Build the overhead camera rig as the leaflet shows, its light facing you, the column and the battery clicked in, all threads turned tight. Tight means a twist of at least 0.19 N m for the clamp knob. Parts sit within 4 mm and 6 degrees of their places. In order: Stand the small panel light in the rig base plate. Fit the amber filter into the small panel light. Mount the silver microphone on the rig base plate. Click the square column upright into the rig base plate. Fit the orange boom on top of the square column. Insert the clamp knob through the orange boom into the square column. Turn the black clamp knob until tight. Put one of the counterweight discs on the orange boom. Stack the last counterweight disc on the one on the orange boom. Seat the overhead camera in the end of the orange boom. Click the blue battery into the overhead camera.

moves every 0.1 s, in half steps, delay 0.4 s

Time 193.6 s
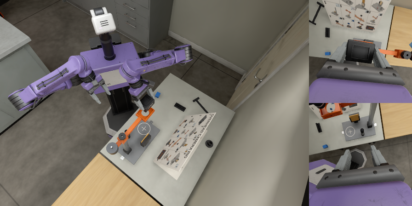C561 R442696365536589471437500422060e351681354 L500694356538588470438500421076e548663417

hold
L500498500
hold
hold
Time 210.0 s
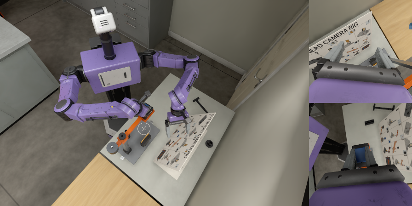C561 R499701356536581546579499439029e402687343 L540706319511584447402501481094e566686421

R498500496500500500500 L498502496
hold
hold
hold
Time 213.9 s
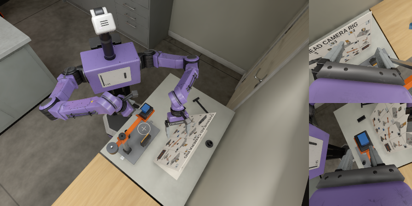C561 R485690349546582533557501418050e388683343 L540707318510584448402501481094e566686421

R458502500502544504500
R460502500502544504500
R460502500501544506500
R458502502499544506500
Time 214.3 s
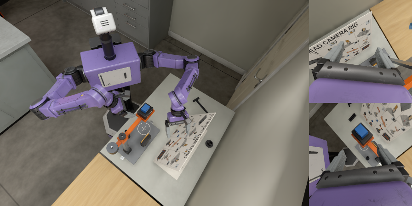C561 R477690349551584519531502405093e377683343 L540707318510584448402501481094e566686421

R458502502499544506500
R456502502500544504500
R456500502502544504500
R456502502502544504500
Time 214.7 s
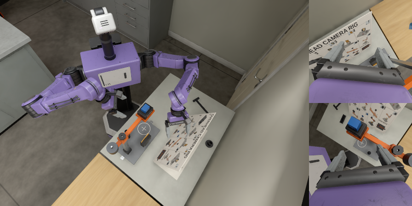C561 R470690349552585504502503400093e368683346 L540707318510584448402501481094e566686421

R456502502499544506500
R454502502499544506500
R451502503499544506500
R451502503502544504500
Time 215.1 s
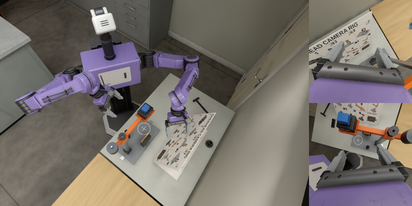C561 R461691349549587489473503404093e360681349 L540707318510584448402501481094e566686421

R455502504502538504500
R462502500500532504500
R474502502500522504500
R484500500500516502500
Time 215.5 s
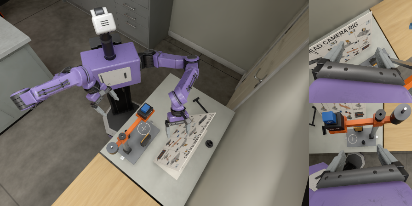C561 R453691350541588476447502415093e355678353 L540707318510584448402501481094e566686421

R492500501
hold
hold
hold
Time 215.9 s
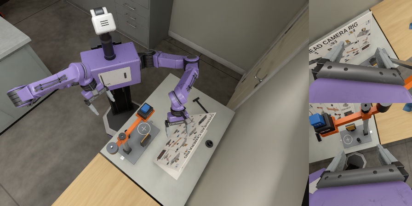C561 R446691350534589469432501427093e351677356 L540707318511584448402501481094e565686421

hold
hold
hold
hold
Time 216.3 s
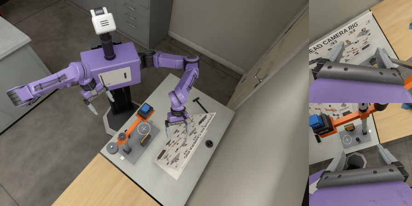C561 R445691350533589468430501429093e351676356 L540707318511584448402501481094e566686421

hold
hold
hold
hold
